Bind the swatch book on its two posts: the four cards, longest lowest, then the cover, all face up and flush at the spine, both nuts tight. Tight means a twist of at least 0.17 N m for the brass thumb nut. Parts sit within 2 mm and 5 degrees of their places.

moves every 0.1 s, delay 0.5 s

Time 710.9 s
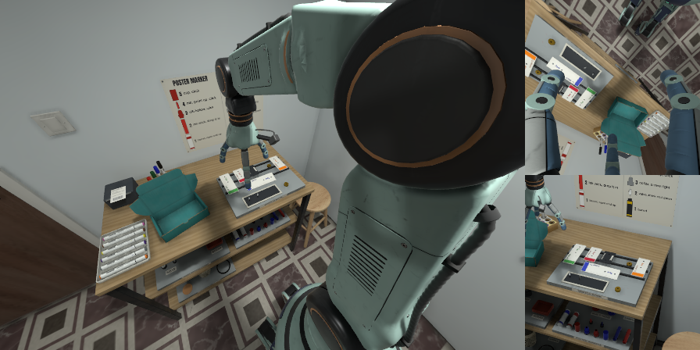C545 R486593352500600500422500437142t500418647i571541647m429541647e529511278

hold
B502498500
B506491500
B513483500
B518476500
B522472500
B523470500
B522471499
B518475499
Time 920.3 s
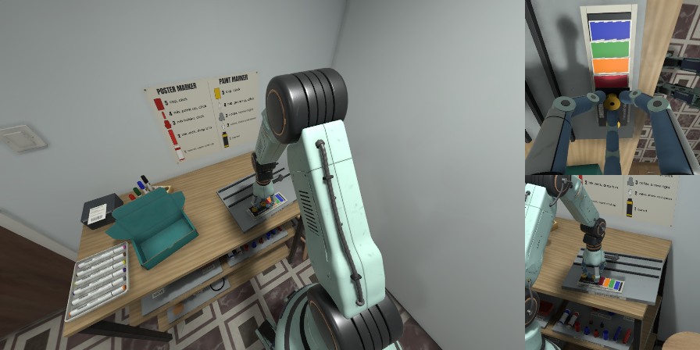C545 R505667369501600499506499400024t500480646i517510646m483510646e520534320

R500500500501556500500i491496496
R500500500501557499500
R500499500500558499500
R500500500500559500500
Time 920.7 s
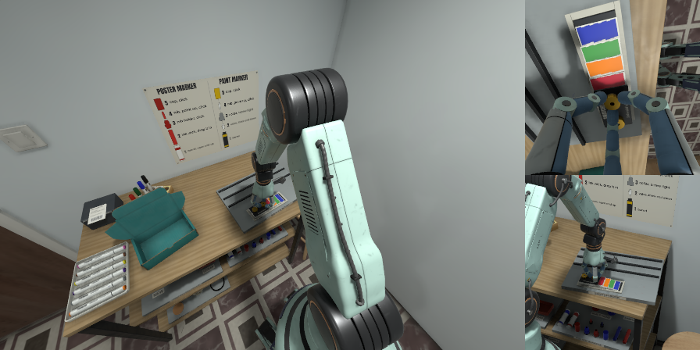C545 R505667369501600499481499402020t500482646i515508646m485509645e520534321

R500500500500558500500
R500499500500557500500
R500500500500558500500
R500500500501559500500
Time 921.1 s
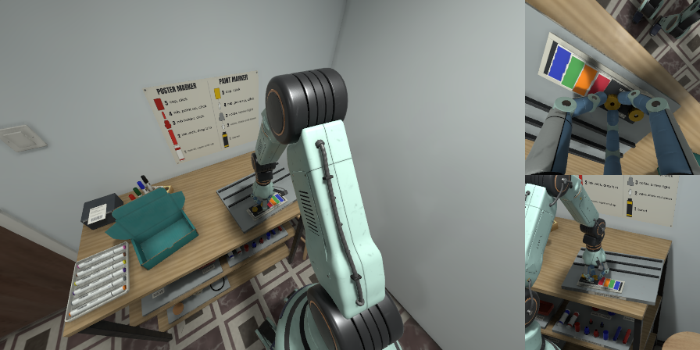C545 R505668369501600499414501448020t500482646i515509646m485510645e520534320

R500500500501558500500
R500499500500558500500
R500500500500558500500
R500500500500558500500
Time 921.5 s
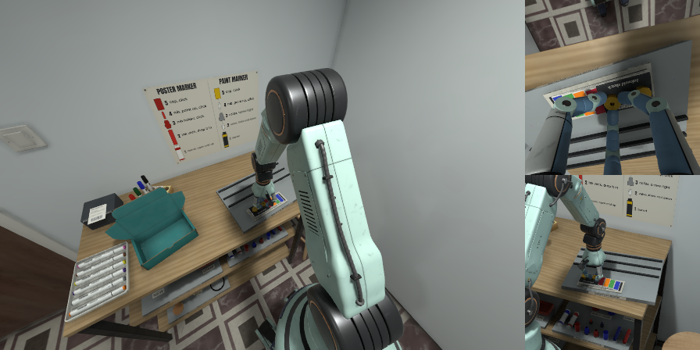C545 R505668369501600499405501532020t500482646i515509646m485510645e520534321

R500499500500557500500
R500500500500558500500
R500500500500558500500
R500500500500557499500m507494496
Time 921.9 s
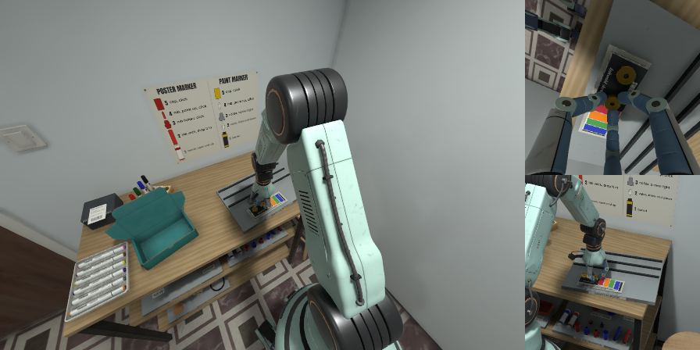C545 R505668370501600499463501593020t500482646i515509646m485510645e520534321

R500500500500557499500
R500500500501558500500
R500499499501558500500
R500499499500558500500
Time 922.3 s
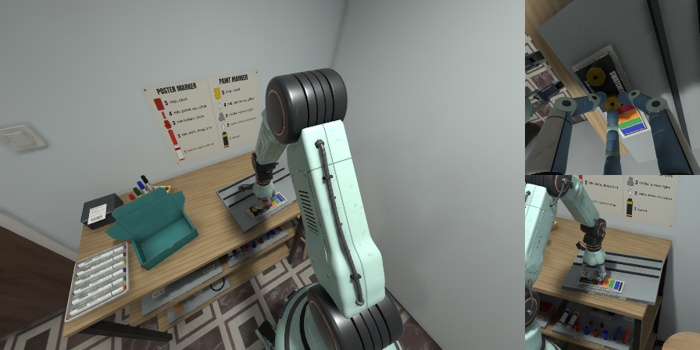C545 R505668369500600499548501588020t500482646i515509646m485510645e520535321

R500500500500558500500
R500500500500558499500
R500500500500559499500
R500500500501554500500
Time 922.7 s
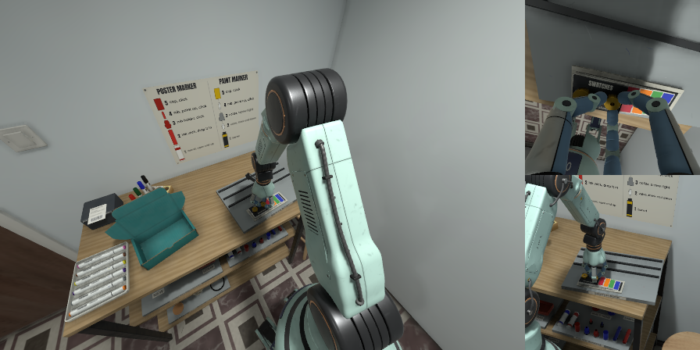C545 R505668370501600499598500521020t500482646i515509646m484509645e520535321

R500499500501534500500
hold
R500500500
hold
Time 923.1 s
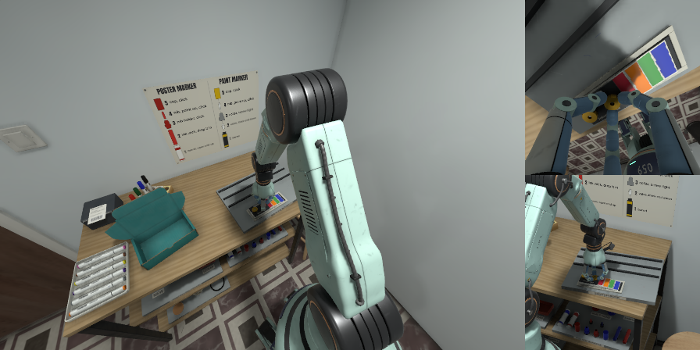C545 R505668369501600499579499439020t500482646i515509646m484509645e520535321

Rt500505498i493497497m506496497
R500499500500499500500t500502499i498499499m502499499
R500499500500497500500t500499500i501501500m499501500
R500499500500497500500t500498500i502501500m498501500
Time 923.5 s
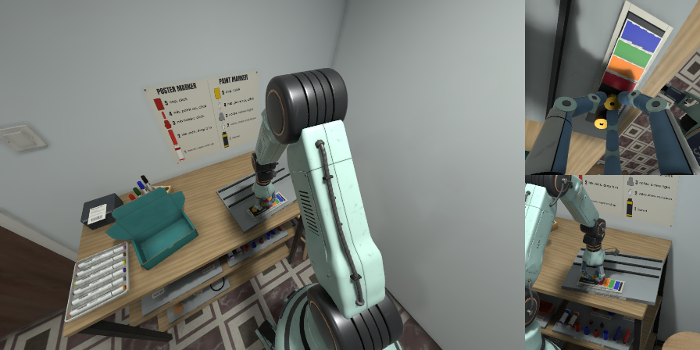C545 R505668369501600499548499412020t500482646i515509646m484509645e520534321

R500497500500493500500
R500496500500473500500
R500496500499452500500t500499500i501500500
R500498500499443500500i502501500
R500499500500441500500t500498501i502501501m499501501
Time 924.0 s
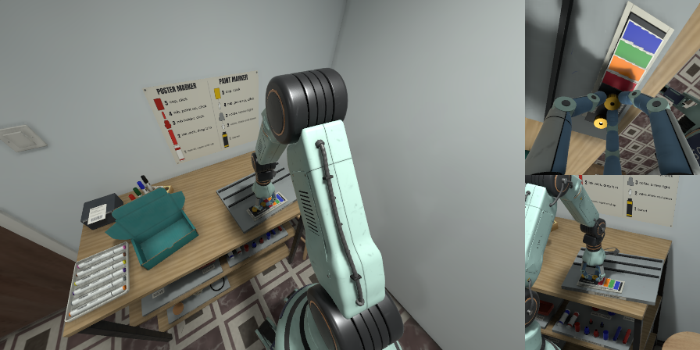C545 R505668369501600499550499414023t500481646i516510646m483510646e520534321

R500500500500441501500
R500500500500441501500m499501501
R500500500500440500500
R500500500500440500500
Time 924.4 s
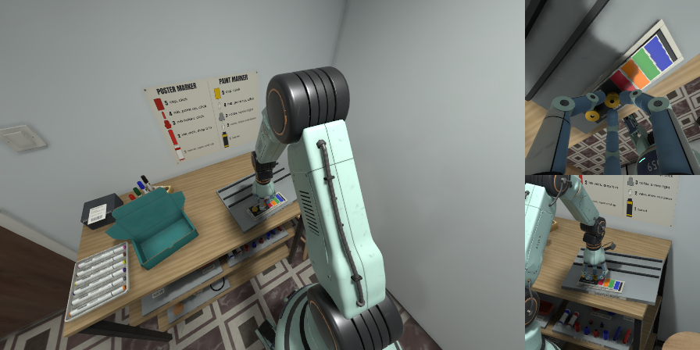C545 R505666370501600499585499448025t500479646i517510646m482510645e520534320

R500500500499441500500
R500500500499441500500
R500500500500440500500
R500500500500440500500
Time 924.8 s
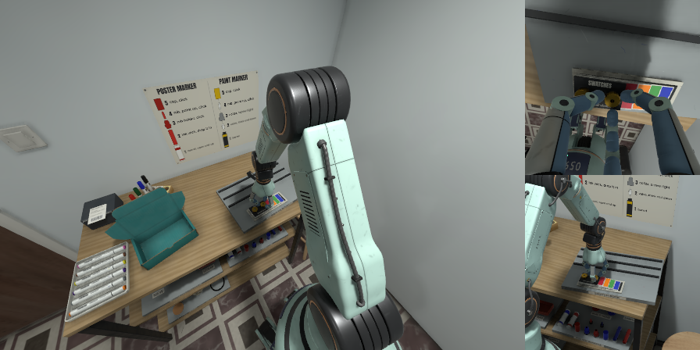C545 R505666370500600499594500534029t500478647i519511647m481511646e521534320

R500500500499440500500
R500500500499440500500
R500500500500440501500
R500500500500440501500
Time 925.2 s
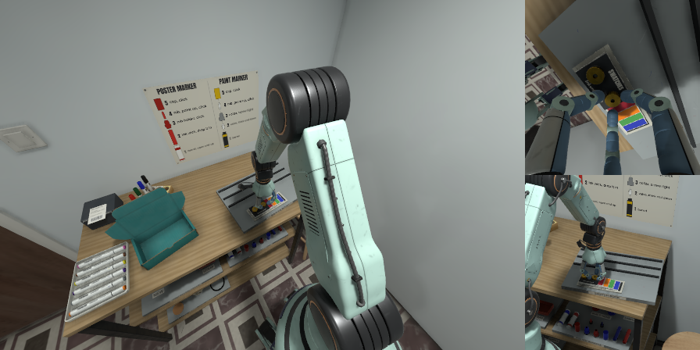C545 R505666369501600499534501594029t500478647i519511647m481511647e521534320

R500500500500441500500
R500500500500441500500
R500500500500440500500
R500500500500440500500
